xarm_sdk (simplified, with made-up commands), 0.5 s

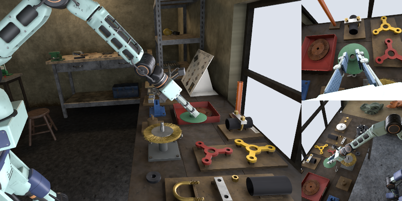R 742 -124 127, 65 -10 -75, -14 -99 1, 27. Base. Camera 304 -790 471, 34 88 -34, 92 -38 -7
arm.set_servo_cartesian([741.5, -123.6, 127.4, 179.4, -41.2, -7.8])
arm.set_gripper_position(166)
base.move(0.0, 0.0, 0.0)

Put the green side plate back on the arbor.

arm.set_servo_cartesian([642.6, -146.5, 183.4, 179.6, -39.1, -3.4])
arm.set_gripper_position(77)
base.move(0.1, 0.1, 0.0)
